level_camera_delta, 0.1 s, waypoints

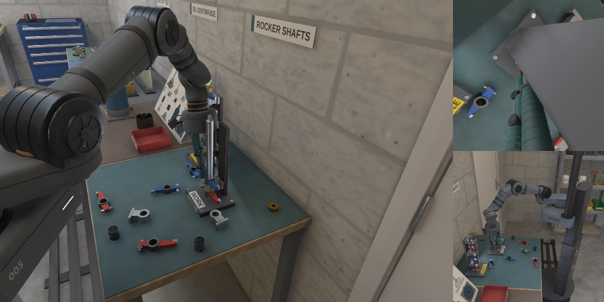R -50 519 733, 11 97 -22, 45 -25 -86, 26. Base. Camera 608, 2 51 86, 100 -3 0

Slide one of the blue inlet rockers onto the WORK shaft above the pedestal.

R500500500499501500505 B500500500
